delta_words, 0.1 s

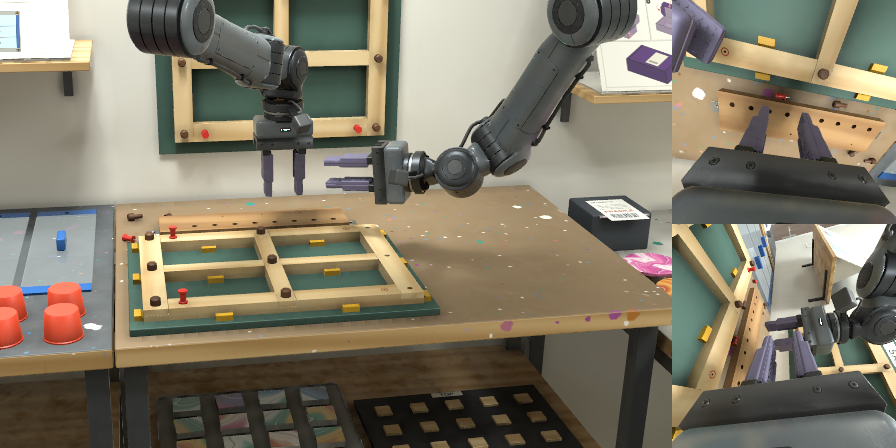R 4 473 1597, -95 10 30, -9 -100 3, 26. L -82 519 1656, 0 100 0, -98 0 -21, 42. Base. Camera 608, 1 33 94, 100 -2 0

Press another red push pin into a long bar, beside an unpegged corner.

R left 2 tipaway 0 L left 3 B497494491
